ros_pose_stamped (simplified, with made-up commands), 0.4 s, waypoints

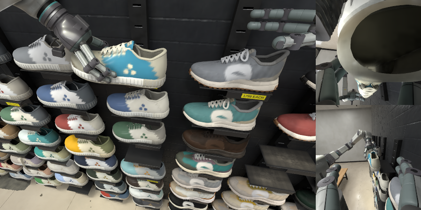R 415 -123 1537, 2 100 -7, 100 -2 0, 126, tips 0 -75 146, 12 74 147, -12 74 147. L 447 213 1416, 14 -63 -76, 98 17 3, 76, tips 0 51 145, 12 -44 147, -12 -40 146. Camera 80 16 1613, 75 14 -64, 18 -98 0
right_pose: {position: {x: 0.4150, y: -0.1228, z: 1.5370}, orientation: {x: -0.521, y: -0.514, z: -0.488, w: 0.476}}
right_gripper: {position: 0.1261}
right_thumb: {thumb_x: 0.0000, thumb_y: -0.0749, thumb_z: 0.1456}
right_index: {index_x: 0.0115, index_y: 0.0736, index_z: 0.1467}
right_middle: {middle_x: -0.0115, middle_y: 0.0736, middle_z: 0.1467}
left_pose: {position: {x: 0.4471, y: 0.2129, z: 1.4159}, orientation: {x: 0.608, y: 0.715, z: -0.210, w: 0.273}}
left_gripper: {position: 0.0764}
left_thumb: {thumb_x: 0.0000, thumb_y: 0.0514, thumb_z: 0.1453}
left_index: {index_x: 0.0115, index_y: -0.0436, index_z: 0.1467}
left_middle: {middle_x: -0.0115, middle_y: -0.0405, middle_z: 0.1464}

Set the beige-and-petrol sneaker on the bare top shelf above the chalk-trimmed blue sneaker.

right_pose: {position: {x: 0.4159, y: -0.1231, z: 1.5367}, orientation: {x: -0.521, y: -0.514, z: -0.488, w: 0.477}}
left_pose: {position: {x: 0.5275, y: 0.2054, z: 1.4079}, orientation: {x: 0.609, y: 0.690, z: -0.246, w: 0.305}}
left_gripper: {position: 0.0619}
left_thumb: {thumb_x: 0.0000, thumb_y: 0.0241, thumb_z: 0.1428}
left_index: {index_x: 0.0115, index_y: -0.0188, index_z: 0.1428}
left_middle: {middle_x: -0.0115, middle_y: -0.0224, middle_z: 0.1435}
